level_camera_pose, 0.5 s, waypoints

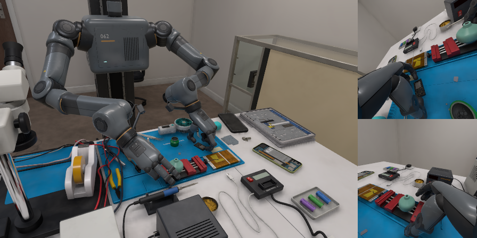R -14 460 516, 51 83 23, 53 -9 -84, 80, tips 17 -2 123, 28 95 125, 6 95 124, -13 40 66. L 110 489 684, 1 100 0, -80 1 60, 29, tips 17 -15 108, 27 -77 109, 6 -44 75, -13 -40 67. Camera 492, 3 48 87, 100 -6 0
R496615379551583523553491416080t500500500i500500500m500500500r500500500 L528622421501600500420501560029t500500500i500500500m500500500r500500500

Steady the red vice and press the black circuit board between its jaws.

R496616379551583523553491416061t500512500i499489500m500488500 L528623421501600499420501560022t500495500i499505500
